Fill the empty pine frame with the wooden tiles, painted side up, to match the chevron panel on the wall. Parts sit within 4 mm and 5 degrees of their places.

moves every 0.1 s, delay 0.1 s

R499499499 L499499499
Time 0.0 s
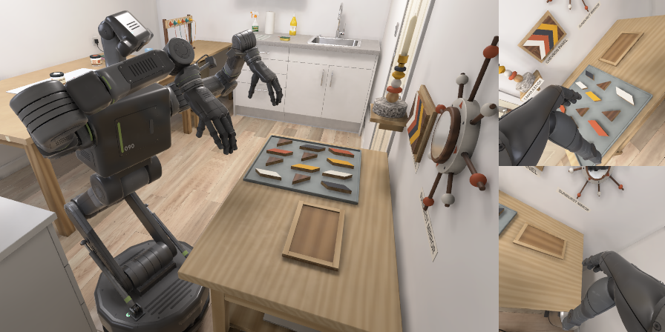C532 R481590429500600500580500440096t515488623i521606624m504606625r487607622l472604602e408555385 L516599536500600500420500560096t515512623i521394624m504394625r487393622l472396602e474604603

Lm500502500
Li498500500m500519499r500511501l500502501
Li496500500m500544485r500542494l502524507
Li495500500m502554462r502563467l506554496
Lm502539457r503549448l507560468
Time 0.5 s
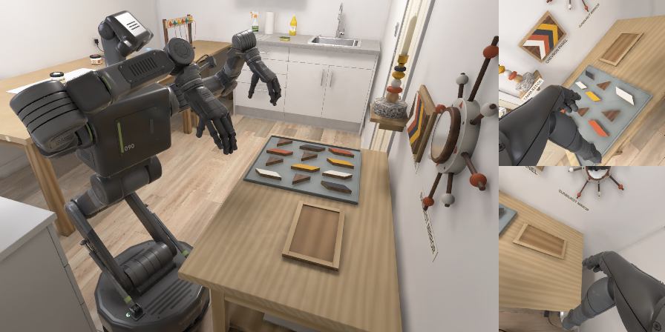C532 R481590429500600500580500440096t515488623i521606624m504606625r487607622l472604602e408555385 L516599536500600500420500560080t515512623i517394624m504440608r488439612l474425609e474604603

Li498500500m502516470l505537455
Ll501510466
Lm500501494
Li500501500m500500496r500500495l500499494
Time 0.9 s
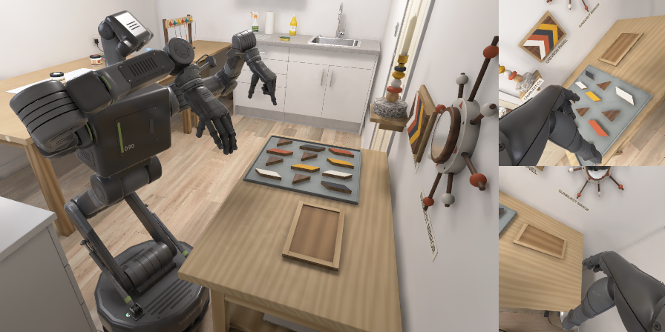C532 R481590429500600500580500440096t515488623i521606624m504606625r487607622l472604602e408555385 L516599536500600500420500560072t515512623i515395624m506456577r490460570l478462563e474604603

R497500498 Lt500494501i500506501m500500497
R494500496 Lt500489501i500511501
R485499490 Lt500488501i500514498
R473499482 Lt500489499i500514492
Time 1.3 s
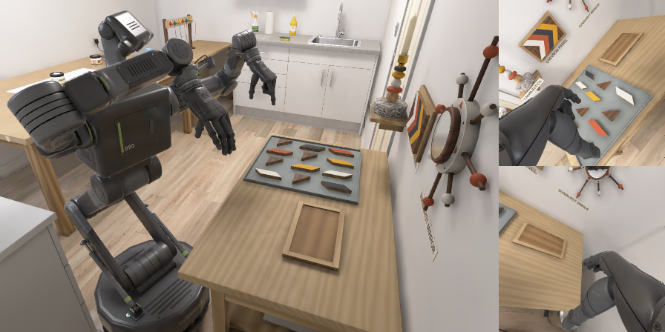C532 R478590427500600500580500440096t515488623i521606624m504606625r487607622l472604602e406555383 L516599536500600500420500560055t515502624i515407625m506456574r490460566l479461560e474604603

R460499473 Lt500489493i500514484
R450499466 Lt500487485i500509486
R443499462 Lt500490484i500503492
R441499461 Lt500494495i500502498
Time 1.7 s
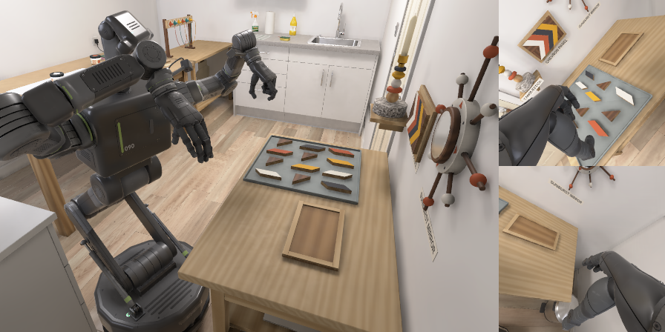C532 R461590414500600500580500440096t515488623i521606624m504606625r487607622l472604602e388560372 L516599536500600500420500561032t516486611i516422608m506456574r490460566l479461560e474604603

R441500461e433520482 Lt500494502i501508497m500500497r500499498l500499498
R442500461e432523488 Lt500500499i500501500m500501500r500499500l501500500
R442501461e431528493 Lt500495496i500504499m500500499r500500499l500500499
R442504461e431534498 Lt500502496i499496501m500500501r500500501l500500501
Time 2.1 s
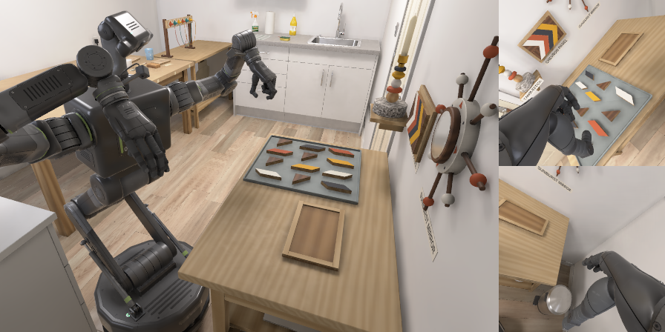C532 R438590398500600500580500440096t515488623i521606624m504606625r487607622l472604602e361569365 L516599536500600500420500560026t516482609i516425607m506457573r490460565l479461559e474604603

R442509461e431538505 Lt500502498
R443513461e432541512 Lm500500501
R448516464e439539518
R456517470
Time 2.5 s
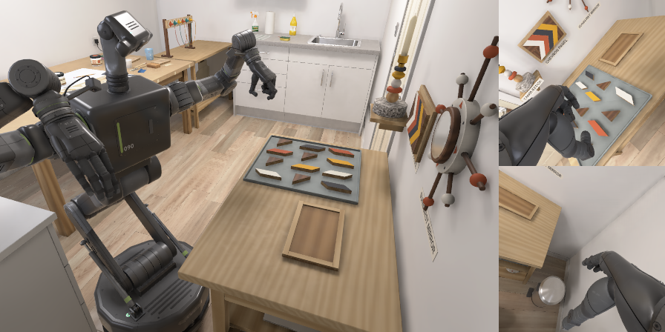C532 R416594382500600500580500440096t515488623i521606624m504606625r487607622l472604602e334585368 L515599536500600500420500560029t516483607i516423608m506457574r490460566l479461560e474604603

R469515478
R482511487
R493506494
hold
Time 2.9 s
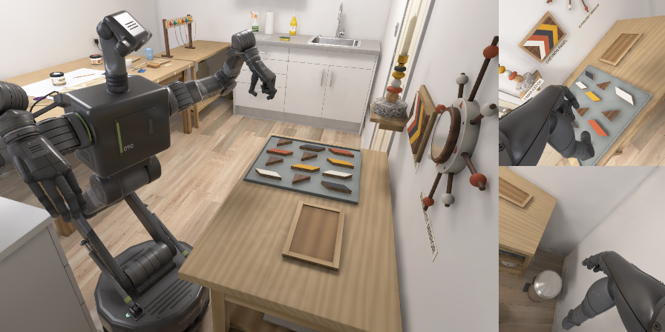C532 R407599376500600500580500440096t515488623i521606624m504606625r487607622l472604602e323593374 L515599536500600500420500560029t516484607i516423608m506457574r490460566l479461560e474604603

hold
R501500499
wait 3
R501499498 L501499499
hold
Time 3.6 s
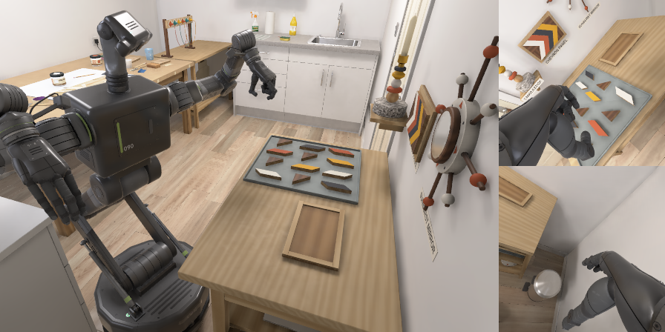C532 R407600376500600500580500440096t515488623i521606624m504606625r487607622l472604602e323593374 L515599536500600500420500560029t516484607i516423608m506457574r490460566l479461560e474604603

hold
hold
B501501499
B505510490
B511524475
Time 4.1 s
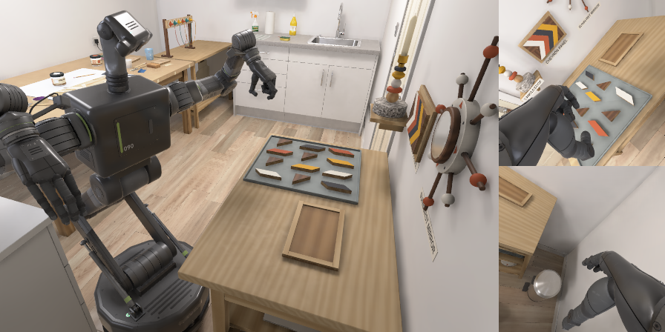C532 R407599376500600500580500439096t515488623i521606624m504606625r487607622l472604602e323593375 L516599536500600500421500561029t516484607i516423608m506457574r490460566l479461560e476604603

B517536462
B520541458
B519538462
B513526474
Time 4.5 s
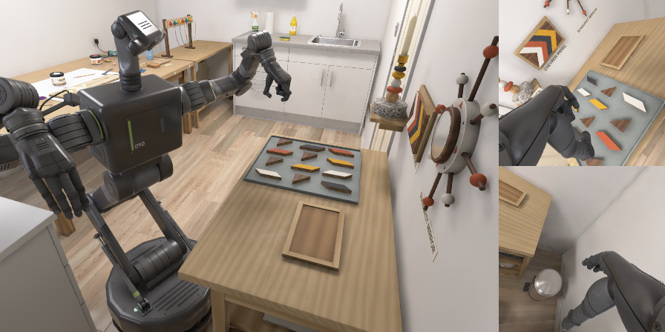C532 R410599383500600500573500431096t515488623i521606624m504606625r487607622l472604602e327592391 L535599530500600500427500569029t516484607i516423608m506457574r490460566l479461560e504604600

hold
hold
hold
hold
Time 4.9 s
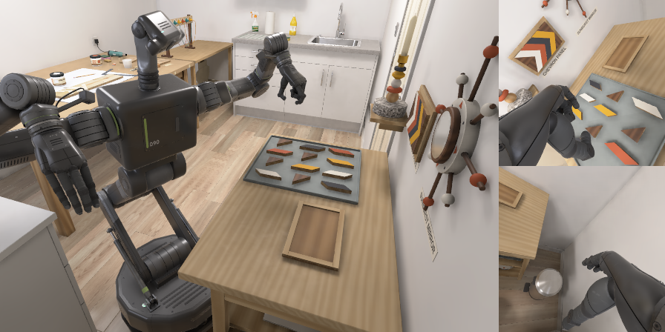C532 R410600383500600500570500429096t515488623i521606624m504606625r487607622l472604602e326593394 L539598527500600500430500571029t516484607i516423608m506457574r490460566l479461560e509603599

hold
hold
hold
hold
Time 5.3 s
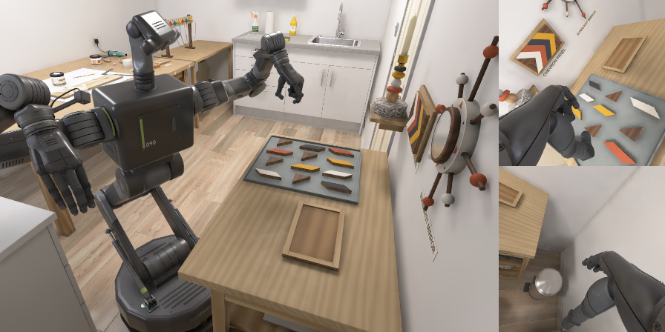C532 R411599384500600500571500429096t515488623i521606624m504606625r487607622l472604602e327593393 L540599528500600500430500571029t516484607i516423608m506457574r490460566l479461560e508604600

hold
L500499499
L504502499500501500500
L510507500500504501500
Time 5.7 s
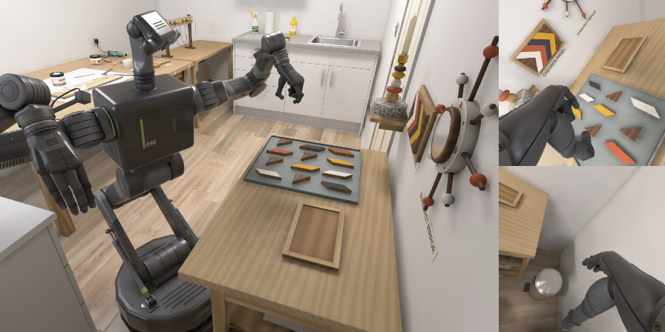C532 R410599384500600500571500429096t515488623i521606624m504606625r487607622l472604602e327593393 L540599527500600500430500571029t516484607i516423608m506457574r490460566l479461560e508604600

L518514501500507502500
L526521503500510502500e496511501
L532529505500512501500e495514502
L536536506499512500500e494516502
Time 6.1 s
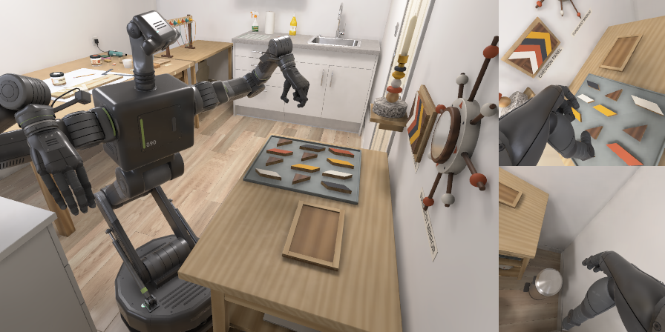C532 R410599384500600500571500429096t515488623i521606624m504606625r487607622l472604602e327593393 L547605529498600500438498578029t516484607i516423608m506457574r490460566l479461560e506607600

L537542508499512499500e493516502
L534545509500511499500e494517501
L529542509500509498500
L522538509500507498500
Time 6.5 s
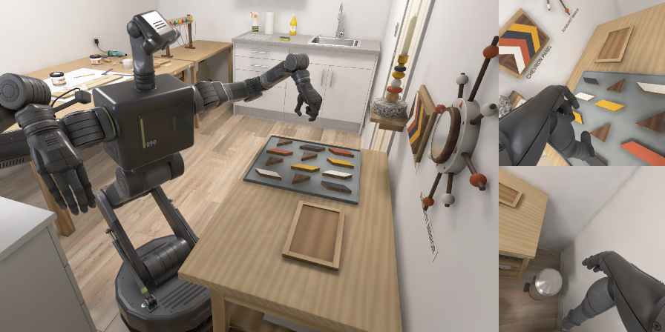C532 R410599384500600500571500429096t515488623i521606624m504606625r487607622l472604602e327592393 L561622533498600500451499587029t516484607i516423608m506457574r490460566l479461560e504613601

L514526506500505498500
L507514503
hold
hold
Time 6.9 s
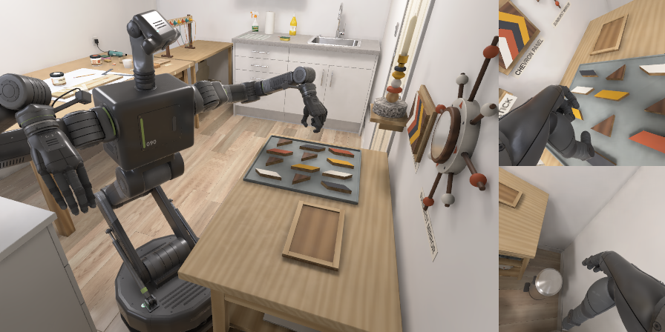C532 R410599384500600500571500429096t515488623i521606624m504606625r487607622l472604602e327592393 L566631535499600500456500590029t516484607i516423608m506457574r490460566l479461560e503614601

hold
hold
L500505499
L500512499
L500523499
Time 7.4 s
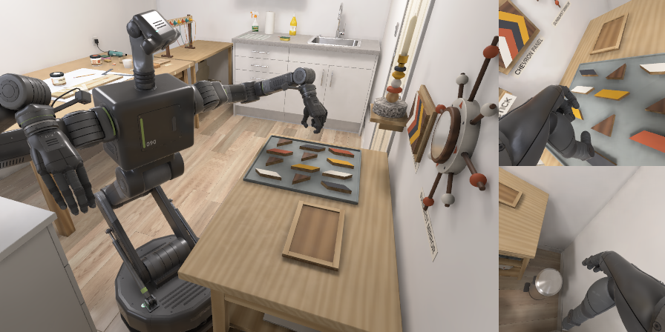C532 R410599384500600500571500429096t515488623i521606624m504606625r487607622l472604602e327592393 L566633535500600500456500590029t516484607i516423608m506457574r490460566l479461560e502615602

L500531499
L500538499
L500542499
L500541500
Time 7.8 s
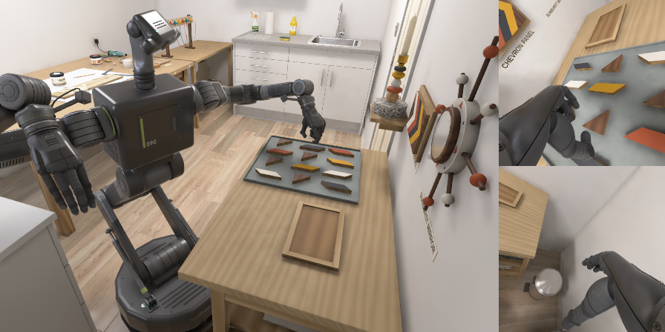C532 R410599384500600500571500429096t515488623i521606624m504606625r487607622l472604602e327592393 L566648535500600500456500590029t516484607i516423608m506457574r490460566l479461560e499618603

L501536500
L501528500
L500519499
L500509499
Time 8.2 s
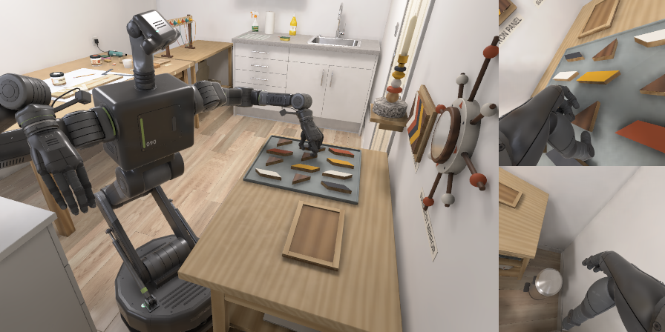C532 R410599384500600500571500429096t515488623i521606624m504606625r487607622l472604602e327592393 L566660535500600500456500590029t516484607i516423608m506457574r490460566l479461560e497621603

L500503499
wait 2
Lt501494499i501505500
hold
Li501505500
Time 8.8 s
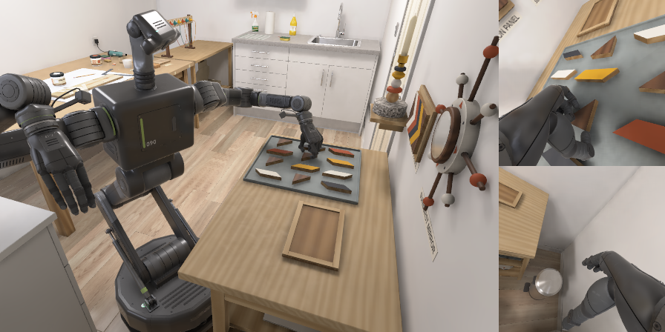C532 R410599384500600500571500429096t515488623i521606624m504606625r487607622l472604602e327592393 L566661535500600500456500590025t516481607i516425608m506457574r490460566l479461560e496621603

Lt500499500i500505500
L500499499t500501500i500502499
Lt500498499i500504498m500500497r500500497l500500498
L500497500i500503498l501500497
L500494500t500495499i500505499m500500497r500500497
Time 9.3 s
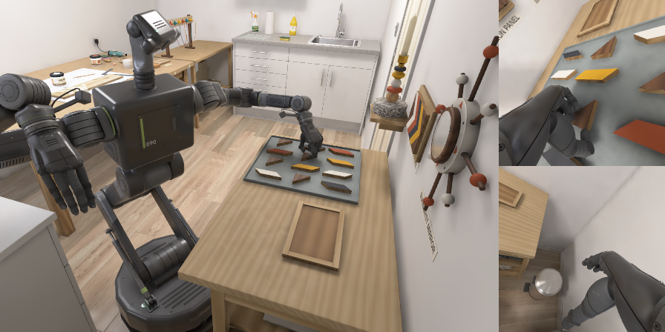C532 R410599384500600500571500429096t515488623i521606624m504606625r487607622l472604602e327592393 L566660535500600500456500590023t517480607i517428607m506456572r490460564l478461559e496621603

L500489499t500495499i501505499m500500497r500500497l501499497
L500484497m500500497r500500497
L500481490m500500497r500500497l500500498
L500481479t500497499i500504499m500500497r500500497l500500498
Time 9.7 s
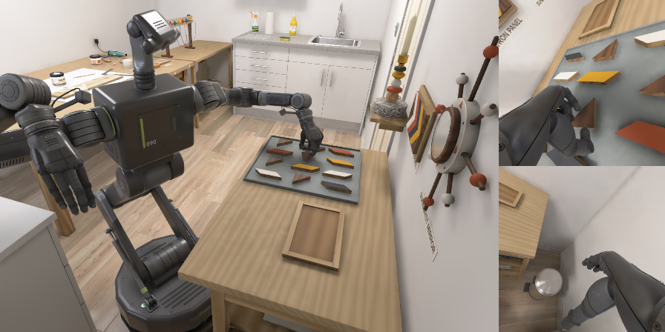C532 R410599384500600500571500429096t515488623i521606624m504606625r487607622l472604602e327592393 L566656535500600500456500590017t517476606i517432607m506456569r490460561l479460555e498620603

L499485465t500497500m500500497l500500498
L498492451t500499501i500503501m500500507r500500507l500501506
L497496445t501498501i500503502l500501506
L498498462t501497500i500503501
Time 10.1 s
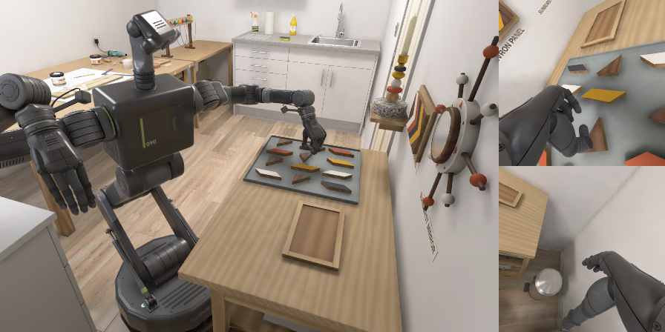C532 R410599384500600500571500429096t515488623i521606624m504606625r487607622l472604602e327592393 L566651520500600500456500590012t517473606i518436607m506457570r491460563l479461557e508612598

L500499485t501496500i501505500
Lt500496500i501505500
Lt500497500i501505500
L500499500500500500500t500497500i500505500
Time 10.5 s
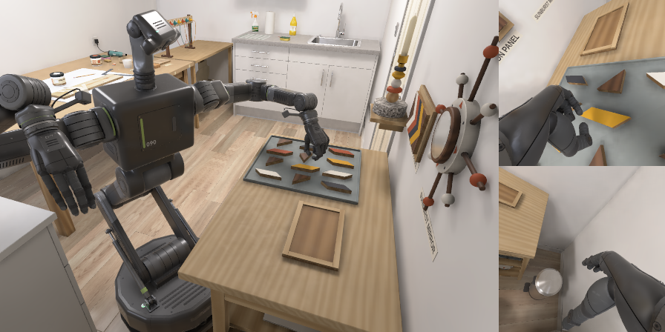C532 R410599384500600500571500429096t515488623i521606624m504606625r487607622l472604602e327592393 L566651514500600500456500590005t518469606i519441608m506457574r491460566l479461559e510610597

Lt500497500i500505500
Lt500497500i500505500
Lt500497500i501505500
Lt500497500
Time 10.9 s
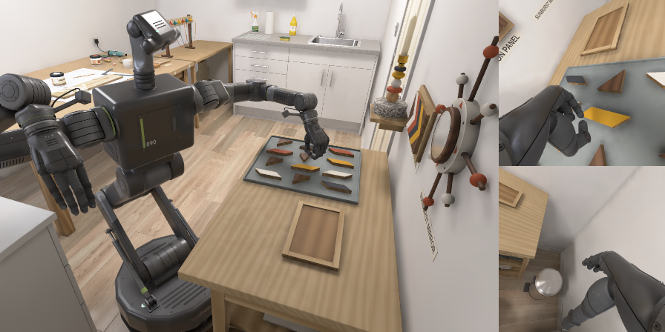C532 R410599384500600500571500429096t515488623i521606624m504606625r487607622l472604602e327592393 L566651514500600500456500590000t518465606i519446608m506457574r491460566l479461559e510610597

Lt500503500i499491500
Lt500510501i498485499
L500498500t499514500i497482499
L500497501500499500500t498516502i497483500
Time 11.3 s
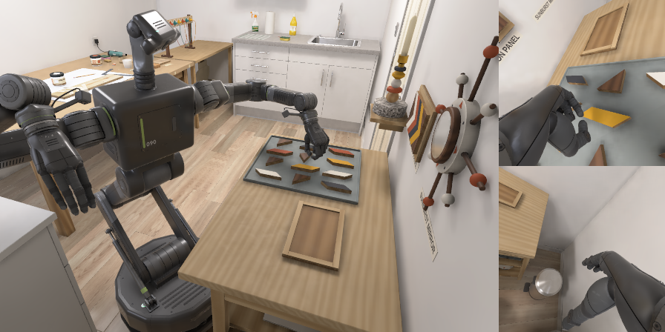C532 R410599384500600500571500429096t515488623i521606624m504606625r487607622l472604602e327592393 L566651514500600500456500590009t518470607i518437608m506456574r491460566l479461559e510610597

L499496506500495500500t498511500
L498496517500488500500i499494500
L497497528500480500500
L496500539500473500500t500501500
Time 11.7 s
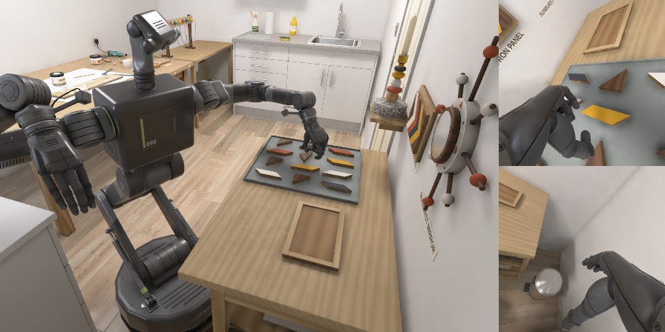C532 R411599384500600500571500429096t515488623i521606624m504606625r487607622l472604602e327592393 L565649518500600500446500584029t516483607i516423608m506456574r491460566l479461559e505615600

L495504540501472500500
L496511534501476500500
L498516523501483500500
L499521511e486505506
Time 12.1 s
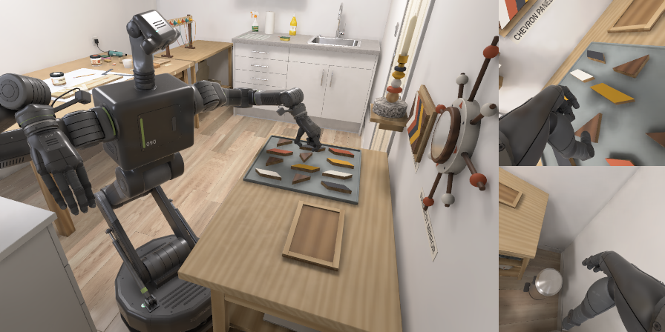C532 R410599384500600500571500429096t515488623i521606624m504606625r487607622l472604602e327592393 L563652533500600500421500561029t516484607i516423608m506456574r491460566l479461559e493624604

L500521503500497500500
L500517500
L501511499
L500505499
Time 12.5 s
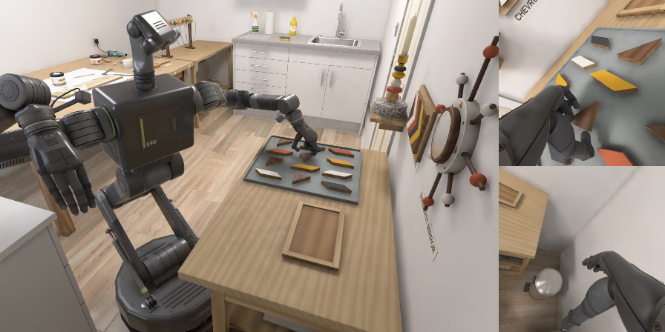C532 R410599384500600500571500429096t515488623i521606624m504606625r487607622l472604602e327593393 L563660535500600500418500557029t516484607i516423608m506456574r491460566l479461559e490625605

hold
hold
Lt500498500i500502500
L501500499t501494499i500505500
L501499499
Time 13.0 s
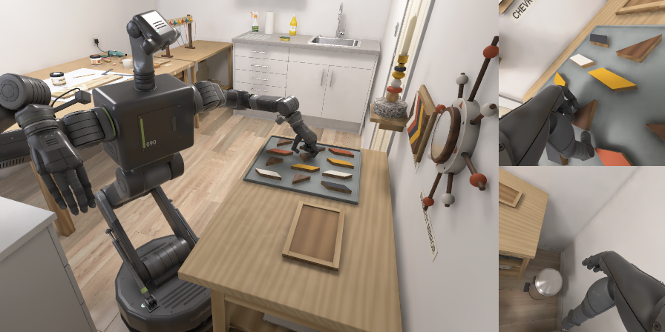C532 R410599384500600500571500429096t515488623i521606624m504606625r487607622l472604602e327592393 L563660535500600500418500557028t516483607i516424608m506456574r491460566l479461559e490625605

L501499499i501505500
L501499499t500503500i500501500
Lt500500499i500502499m500500499r500500499
Lt500498499i500504498m500500497r500500497l500500497
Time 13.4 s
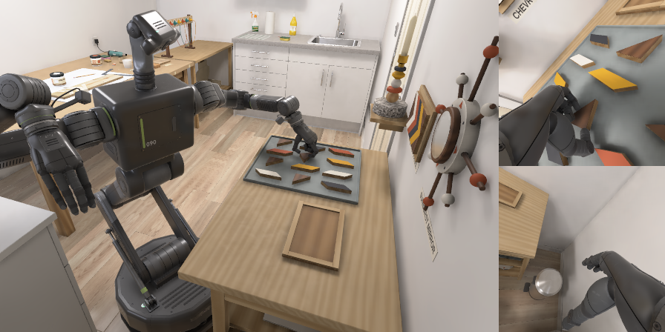C532 R410599384500600500571500429096t515488623i521606624m504606625r487607622l472604602e327592393 L563660534500600500418500557023t516480606i517428608m506456574r491460566l479461559e491625605

Lt500496499i500504498l501500497
Li501505499m500500497r500500497
Lt500495499i501506499m500500497r500500497l501499498
Lm500500497l500500498
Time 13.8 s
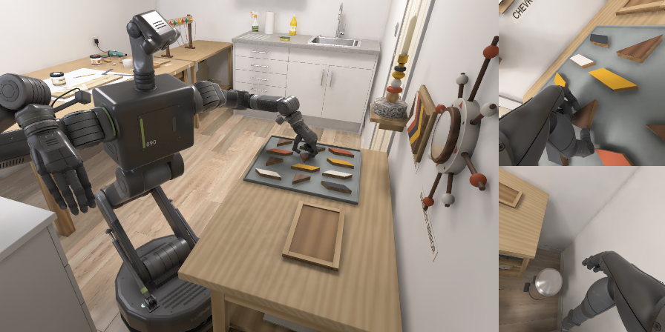C532 R410599384500600500571500429096t515488623i521606624m504606625r487607622l472604602e327592393 L563660534500600500418500557023t517480606i517428608m506456570r491460563l479461556e491625605

Lm500500497r499500497l500500498
L500499499m500500497r499500497l500500498
L500495499
L500490499m500500497r500499497l500499498
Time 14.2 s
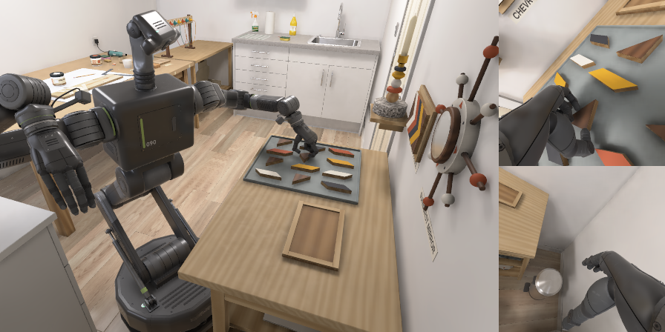C532 R410599384500600500571500429096t515488623i521606624m504606625r487607622l472604602e327593393 L563660534500600500418500557023t517480607i517428608m506456566r490460559l479460554e491625605

L501485498
L500482492501501500500
L500482482501503500500m500499498r500499499l500499499
L500485468500505500500
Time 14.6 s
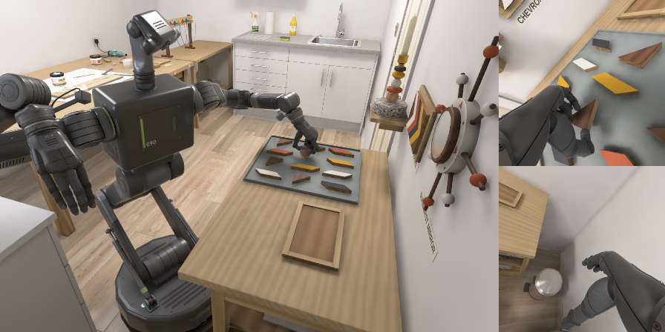C532 R410599384500600500571500429096t515488623i521606624m504606625r487607622l472604602e327592393 L563654533500600501418500558023t517480607i517428608m506456564r490459557l478459552e494623604

L500490454499507501500
L500495444499509501500i501506498r500499499
L500498440499510501500
L499499438499510500500
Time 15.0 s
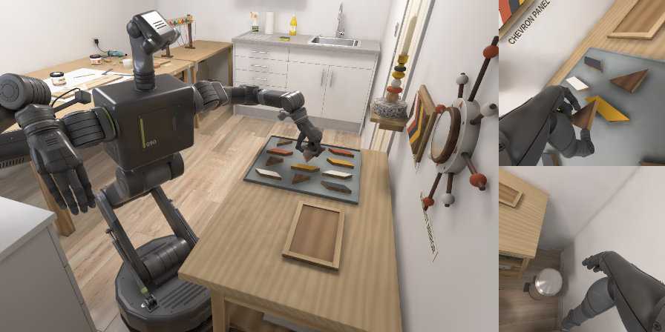C532 R410599384500600500571500429096t515488623i521606624m504606625r487607622l472604602e327593393 L564651514499600500425499566023t517480607i517428608m506455562r490458556l478459551e510611597

L499499437499509500500
L499499437499509500500
L499500437499510501500e536446447
L499500437499510501500e530457443
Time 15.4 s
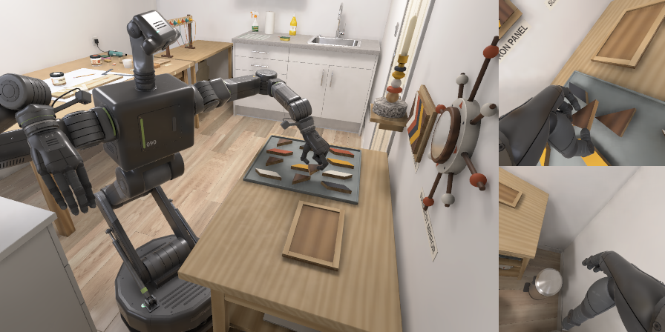C532 R411599384500600500571500429096t515488623i521606624m504606625r487607622l472604602e327592393 L564651490499600500434499575023t517480607i517428608m506455562r490458556l478459551e527589580

L499500437499510500500
L499499437499510500500
L499500437498510500500e514475435
L499502440498509501500e509482438
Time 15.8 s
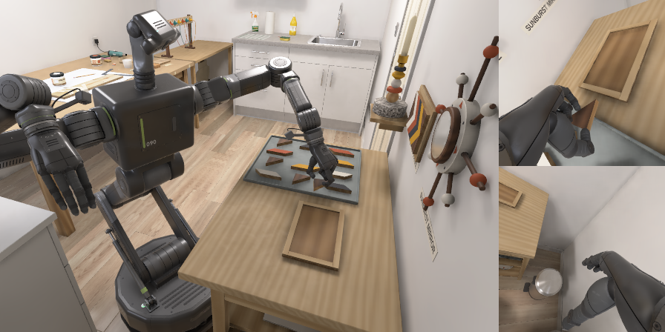C532 R411600383500600500571500429096t515488623i521606624m504606625r487607622l472604602e327592393 L565651465497600500445499584023t517480607i517428608m506455562r490458556l478459551e536577555

L499504445499508500500e506492444
L499505454499507500500
L500505469499505500500
L501505484499503500500
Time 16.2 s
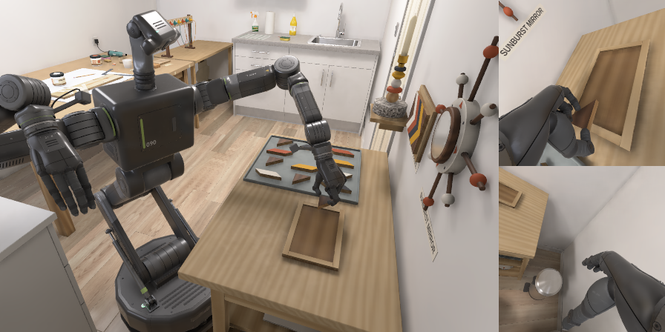C532 R411600383500600500571500429096t515488623i521606624m504606625r487607622l472604602e327592393 L565653444497600499455499589023t517480607i517428608m506455562r490458556l478459551e539576536

L500503494
L500502499
hold
hold
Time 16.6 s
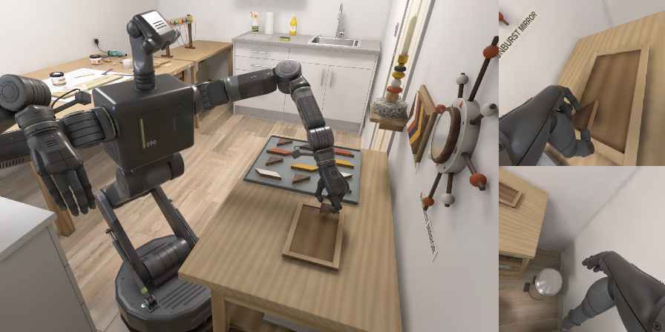C532 R411600383500600500571500429096t515488623i521606624m504606625r487607622l472604602e327592393 L565655441497600499456500590023t517480607i517428608m506455562r490458556l478459551e539577534

hold
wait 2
L500498503
hold
hold
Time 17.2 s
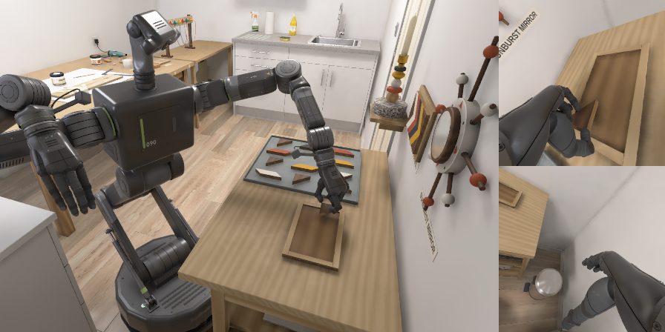C532 R411600383500600500571500429096t515488623i521606624m504606625r487607622l472604602e327592393 L565655442497600499456500590023t517480607i517428608m506455562r490458556l478459551e539576535

L499499501
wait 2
L500503501
L500507501500501501500
L501509502
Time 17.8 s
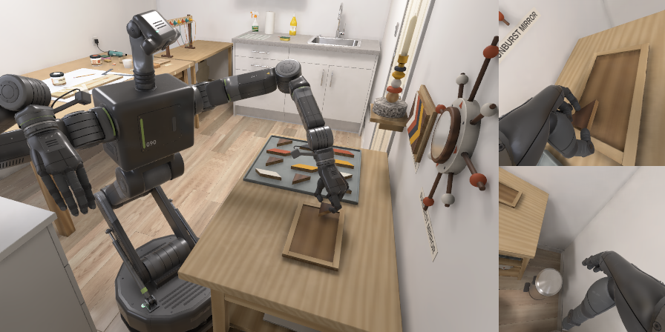C532 R411600383500600500571500429096t515488623i521606624m504606625r487607622l472604602e327592393 L565655442497600499456500590023t517480607i517428608m506455562r490458556l478459551e539577535

L501508502
L502506503
L502503503
L503500503
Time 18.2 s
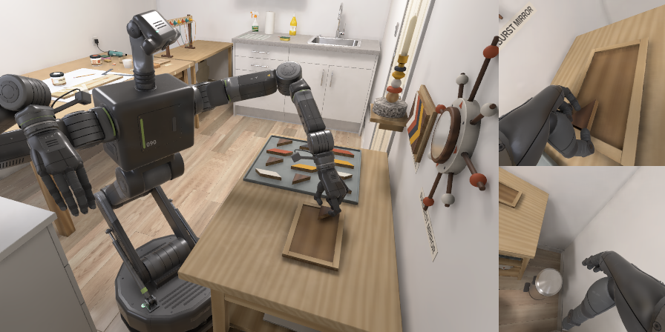C532 R411600383500600500571500429096t515488623i521606624m504606625r487607622l472604602e327592393 L566659443496600499457499590023t517480607i517428608m506455562r490458556l478459551e540579535

L503499503e500498501
Le498496499
hold
hold
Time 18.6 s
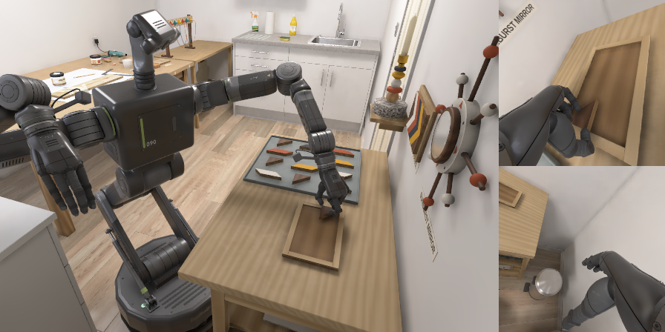C532 R411600383500600500571500429096t515488623i521606624m504606625r487607622l472604602e326592394 L567659443496600499457499590023t517480607i517428608m506455562r490458556l478459551e539578535

hold
Lt500497499i501504498r500499500
Lt500499500i500502500r500499500
Lt500501500i500499500r500501500
Lt500502500i500498500r500501500
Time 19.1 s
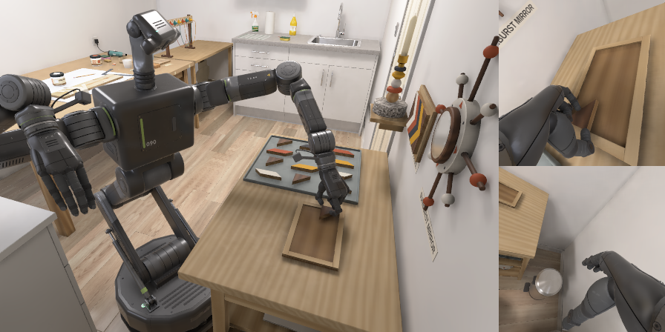C532 R411600383500600500571500429096t515488623i521606624m504606625r487607622l472604602e326592394 L567659443496600499457499590023t517480607i517428608m506455562r490457556l478459551e539578535

L500495501t500503500i500497500
L500490501t499504500i499495499m500501505r500502502l500501503
L499484502m500502507r500501506
L498481506m500502507r500500505l501502504
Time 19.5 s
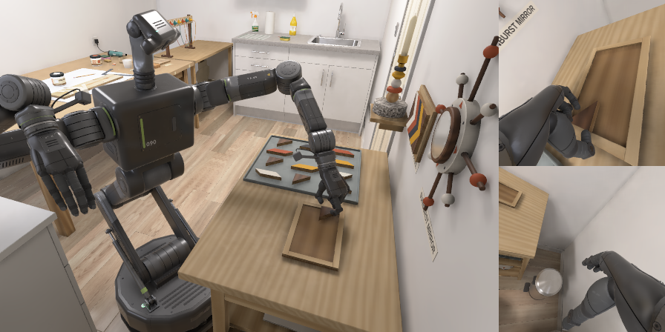C532 R411600383500600500571500429096t515488623i521606624m504606625r487607622l472604602e326592394 L567657443496600499457499590029t516483607i516424608m506456565r490459558l478459553e539577536

L495480516500500498500i500499500m500500506r500500503l501501504
L491482529501500496500m500499505r500500502l501501504
L487487545502500495500r500500502l500500504
L484493557503500494500r500500502l500500502e491501557
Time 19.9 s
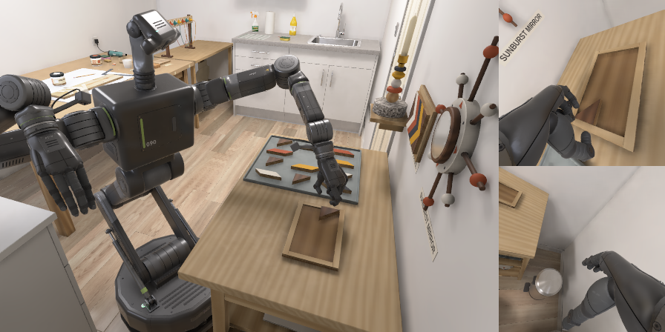C532 R411600383500600500571500429096t515488623i521606624m504606625r487607622l472604602e326592394 L564650451500600499457500590030t516484607i516422607m506457573r490459563l479461558e537572547

L482498565504500493500r500500502l500500501
L482500567504500493500r500500502
L482503564504500493500
L483508559503500493500
